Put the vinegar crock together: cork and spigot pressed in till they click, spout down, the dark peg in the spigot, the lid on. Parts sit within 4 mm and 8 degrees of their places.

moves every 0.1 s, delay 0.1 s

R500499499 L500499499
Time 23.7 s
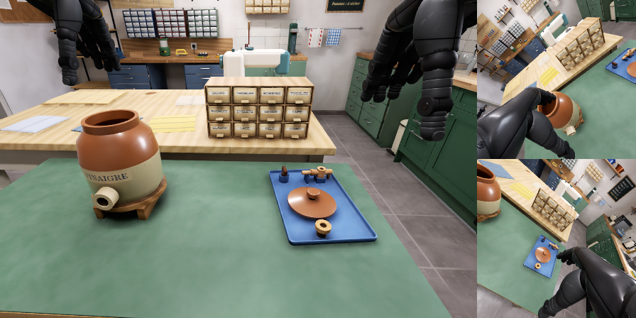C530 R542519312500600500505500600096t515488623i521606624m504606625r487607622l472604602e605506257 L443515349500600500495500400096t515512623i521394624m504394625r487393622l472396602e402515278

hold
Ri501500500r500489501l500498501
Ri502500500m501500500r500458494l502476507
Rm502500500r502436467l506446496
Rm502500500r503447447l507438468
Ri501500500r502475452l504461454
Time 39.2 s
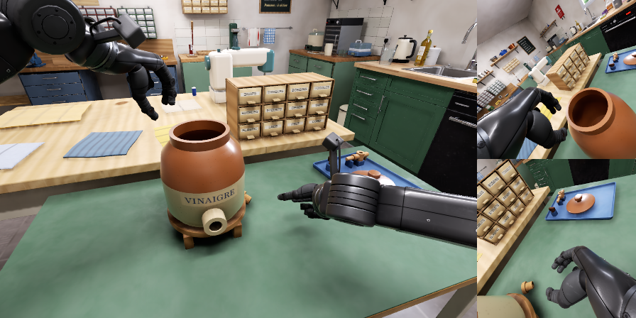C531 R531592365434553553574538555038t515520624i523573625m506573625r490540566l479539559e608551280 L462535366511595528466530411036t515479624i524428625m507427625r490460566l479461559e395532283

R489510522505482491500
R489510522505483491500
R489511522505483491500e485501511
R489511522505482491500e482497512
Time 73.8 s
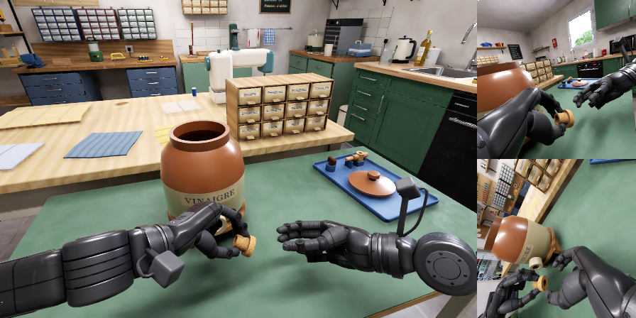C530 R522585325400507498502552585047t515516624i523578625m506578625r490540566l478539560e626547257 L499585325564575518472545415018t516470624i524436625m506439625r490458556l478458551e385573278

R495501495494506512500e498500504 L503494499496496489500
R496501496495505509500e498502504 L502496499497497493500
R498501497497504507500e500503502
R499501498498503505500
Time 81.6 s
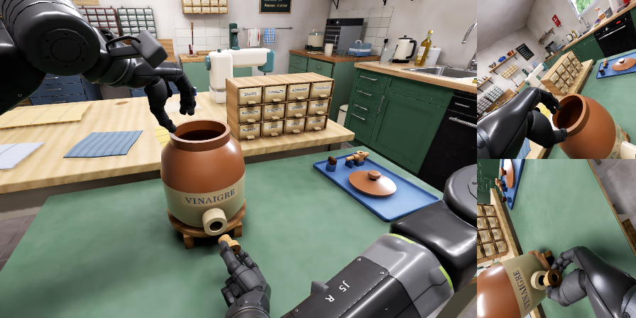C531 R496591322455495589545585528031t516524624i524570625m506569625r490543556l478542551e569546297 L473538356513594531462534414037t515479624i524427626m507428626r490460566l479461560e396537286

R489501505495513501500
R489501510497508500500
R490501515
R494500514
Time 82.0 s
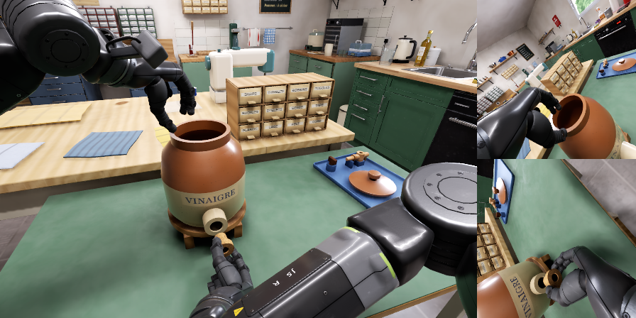C531 R493591325472501596548586514031t516524624i524570625m506569625r490543556l478542551e559547298 L473538356514594531462534414037t515479624i524427626m507428626r490460566l479461560e396537285

R497499508t499516496
hold
hold
hold
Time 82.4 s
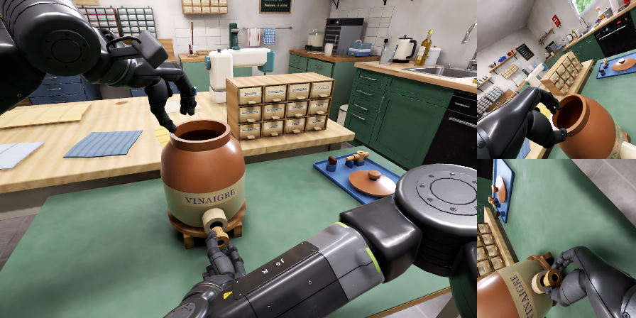C531 R491592329473501596549586513031t515524624i523570625m506569625r490543556l478542551e557547298 L473538356513594531462534414037t515479624i524427626m507428626r490460566l479461560e396537285

hold
hold
L502499499
R502499499
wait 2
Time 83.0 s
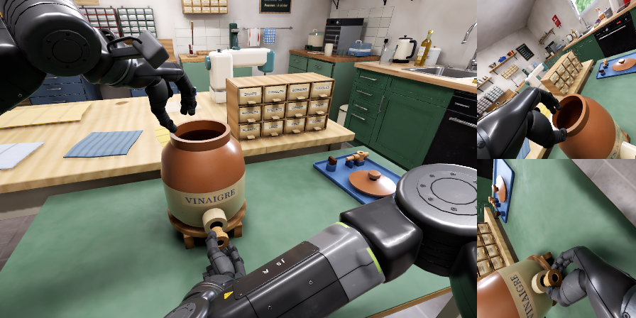C531 R491592329473501596549586513031t515524624i523570625m506569625r490543556l478542551e558547298 L473538356514594531462534414037t515479624i524427626m507428626r490460566l479461560e396537285

hold
R500500504501501501500 L501507498
R499500509 L501515498500501500500
R498500513 L501520498
R497499514 L501518499
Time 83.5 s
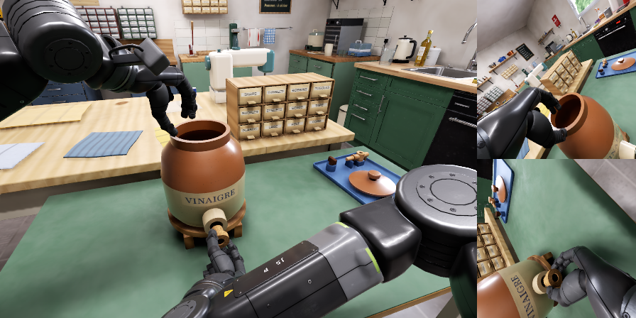C531 R491592330473500596548587513031t515524624i523570625m506569625r490543556l478542551e558548298 L473541356514594531462534414037t515479624i524427626m507428626r490460566l479461560e395538285

R497499513t502516497 L502516498
R497499512 L501515498
L501515498
R500499503 L501514499
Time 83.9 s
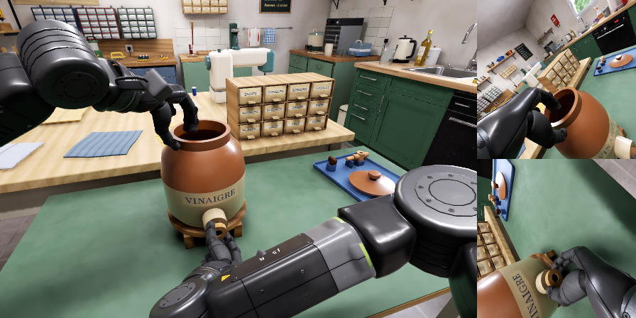C531 R489592336474500596548587513031t515524624i523570625m506569625r490543556l478542551e557548298 L473547356514594531462534414037t515479624i524427626m507428626r490460566l479461560e394542285

R500498501 L501508499
hold
hold
L501499499
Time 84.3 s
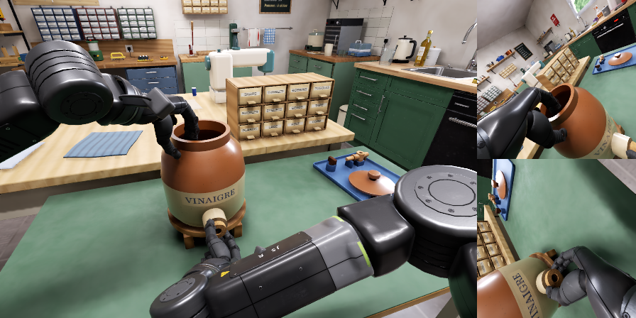C530 R489592336473500596548587513031t516523625i523569625m506569625r490543556l478542551e557548299 L473551356514594531462534414037t515479624i524427626m507428626r490460566l479461560e392544285

hold
Rt500509498i500496499m500497499 Lt500495500i500506500m500506500
Rt499500500i500499500m500499500
Rt500499500i500501500m500501500 Lt500495500i500506500m500506500
Rt500498500i500502500m500502500 Lt500495500i500506500m500506500
Ri500503500m500503500 Lt500496500i500506500m500506500
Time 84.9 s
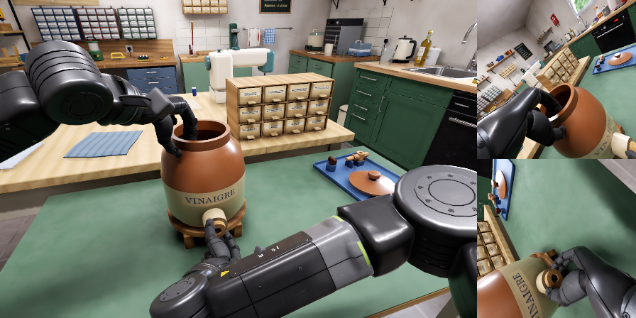C530 R489592337473500596548587513033t516521625i524570625m506569624r490543556l478542551e557548299 L473551356514594531462534414026t515474624i524433626m507434626r490460566l479461560e392544285

Rt500498500i500503500m500504501 Lt500495500i500506500m500506500
Rt500495500i500505500m500508501r500498504l500498503 Lt500495500i500506500m500506500
Rt500494500m500509502r500499504l500499503 Lt500495500i500506500m500506500
Rt499495500m500510502r500498507l501498506 Lt500495500i499501499m500501499
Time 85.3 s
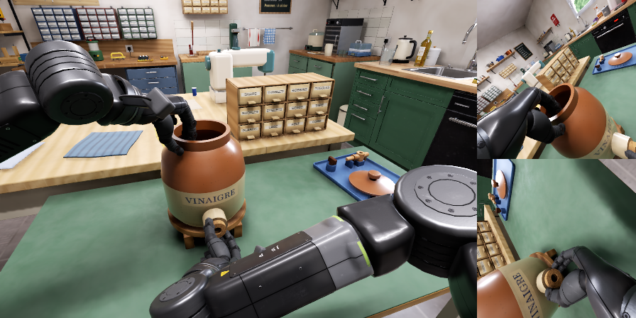C530 R489592337473500596548587513040t516518625i524575625m506572624r490542558l478541552e557548299 L473551356514594531462534414014t515469625i524440626m507440626r490460566l479461560e393544285

Rt499499500l500499503 Lt500495500i499500499
Rt500501500m500499500r500500504 L501499498t500495500
Rt500502500r500500502l500500502 Lt500495500
Rr500500502 Lt501485494i499508497m499509496r500500499l500500499
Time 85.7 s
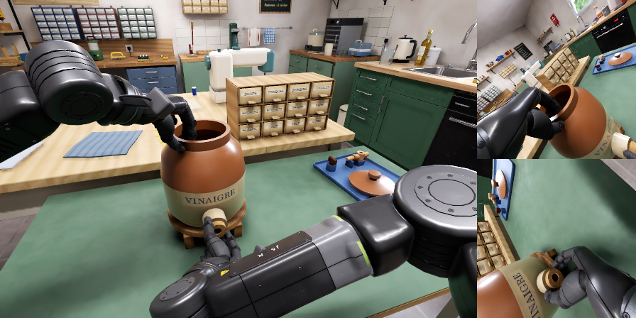C531 R489592337473500596548587513047t515516625i524576625m506579626r490541563l478540556e557548298 L473551356514594531462534414009t515464625i524439625m507440626r490460566l479461560e393544285

Lt504471486i497517494m498517492r500500497l500500497
Rm500499500r500500502l500500502 Lt506461476i496523490m498522488
Rr500499501 Lr500500497l501500497
R502499495 Lt506462477m500521488r500500497l501499497
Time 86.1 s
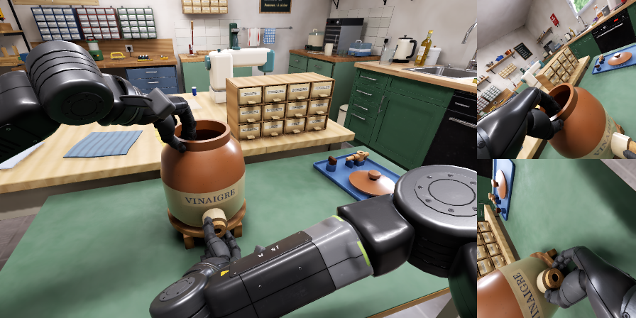C531 R489592337473500596548587513045t515517625i524576625m506577626r490541566l478540558e557548298 L473552356514594531462534414004t515461624i523442625m506442625r490460563l479461557e393544285

R504499490l501499501
R505499485 Lr500500497l500499498
R505499484
R502495486 Lr500499497l500500498
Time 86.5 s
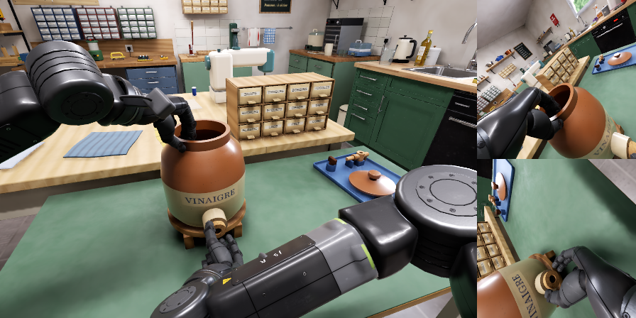C531 R490592333473500596548587513044t515517625i524576625m506576626r490540566l479539560e558548298 L473552356514594531461534414004t515461623i523442625m505442625r490460560l479460554e393544285

R498490490
R494485494 Lr500499498l500499498
R492484496500499500500 L500499498
R493486500 L501501497
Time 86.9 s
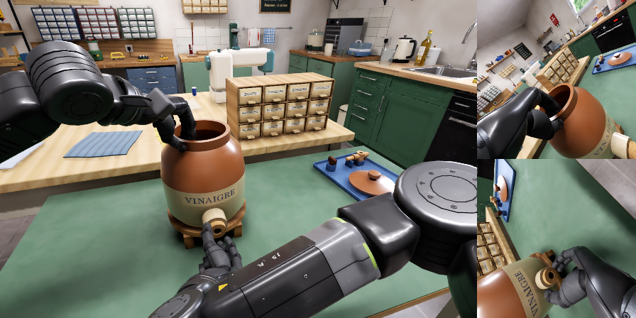C531 R489589330473500596548587513044t515517625i524576625m506576626r490540566l479539560e557546298 L473552356514594531461534414004t515461623i523442625m505442625r490459558l478459552e393544285

R495491505 L501502497t506463478r500499499l500499499
R496496508 L501503497
R497499509 L501504496
R498499508 Lt506464479i496522490m500522488r500499499
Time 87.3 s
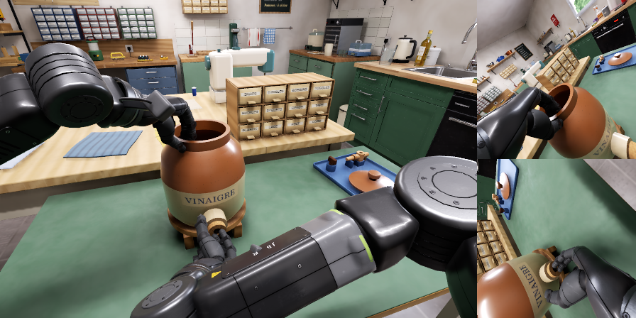C531 R486586332473500596548587514044t515517625i524576625m506576626r490540566l479539560e555544298 L473552355514594532462535414004t514460623i523441625m505441625r490458557l478458551e392544284

R498499509
R497498511 Lt505465479i495523489m500523487
R496498513m500502501
R496498513i500502501 Li490524488
